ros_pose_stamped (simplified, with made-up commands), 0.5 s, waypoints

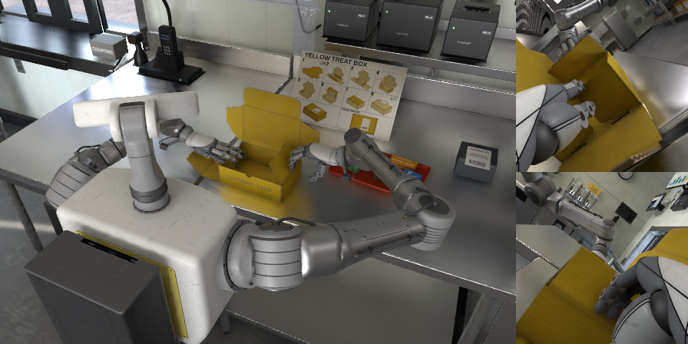R 655 -83 85, 4 49 -87, 6 87 49, 52, tips 13 15 134, 24 82 135, 6 85 135, -11 87 131. L 656 236 2, 7 -42 -91, -2 91 -42, 39, tips 30 -105 101, 30 -155 104, 5 -166 110, -20 -155 106. Base. Camera -410 -446 973, 70 34 -62, 43 -90 -1
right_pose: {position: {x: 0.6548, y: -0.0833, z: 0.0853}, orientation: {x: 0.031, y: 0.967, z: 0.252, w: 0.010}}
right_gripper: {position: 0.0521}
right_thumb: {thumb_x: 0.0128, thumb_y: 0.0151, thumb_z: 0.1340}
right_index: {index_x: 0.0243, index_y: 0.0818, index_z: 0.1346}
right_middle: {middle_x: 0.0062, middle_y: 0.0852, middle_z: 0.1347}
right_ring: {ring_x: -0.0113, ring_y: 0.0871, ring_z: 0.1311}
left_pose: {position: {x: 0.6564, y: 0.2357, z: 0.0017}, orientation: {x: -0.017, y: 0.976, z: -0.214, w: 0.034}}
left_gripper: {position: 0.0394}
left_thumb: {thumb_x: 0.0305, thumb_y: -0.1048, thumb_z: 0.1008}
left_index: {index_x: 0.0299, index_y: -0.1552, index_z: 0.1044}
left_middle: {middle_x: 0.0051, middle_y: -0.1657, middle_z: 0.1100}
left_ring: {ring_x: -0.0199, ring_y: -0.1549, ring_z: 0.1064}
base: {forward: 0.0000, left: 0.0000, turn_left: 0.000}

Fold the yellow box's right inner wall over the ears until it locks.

right_pose: {position: {x: 0.6584, y: -0.0440, z: 0.0693}, orientation: {x: 0.013, y: 0.995, z: 0.096, w: 0.001}}
right_gripper: {position: 0.0583}
right_thumb: {thumb_x: 0.0123, thumb_y: 0.0152, thumb_z: 0.1339}
right_index: {index_x: 0.0253, index_y: 0.0903, index_z: 0.1359}
right_middle: {middle_x: 0.0060, middle_y: 0.0890, middle_z: 0.1360}
right_ring: {ring_x: -0.0113, ring_y: 0.0869, ring_z: 0.1311}
left_pose: {position: {x: 0.6560, y: 0.2389, z: -0.0148}, orientation: {x: -0.017, y: 0.983, z: -0.183, w: 0.023}}
left_gripper: {position: 0.0246}
left_thumb: {thumb_x: 0.0302, thumb_y: -0.1049, thumb_z: 0.1008}
left_index: {index_x: 0.0354, index_y: -0.1435, index_z: 0.1160}
left_middle: {middle_x: 0.0050, middle_y: -0.1653, middle_z: 0.1110}
left_ring: {ring_x: -0.0247, ring_y: -0.1395, ring_z: 0.1194}
base: {forward: -0.0004, left: -0.0004, turn_left: 0.001}
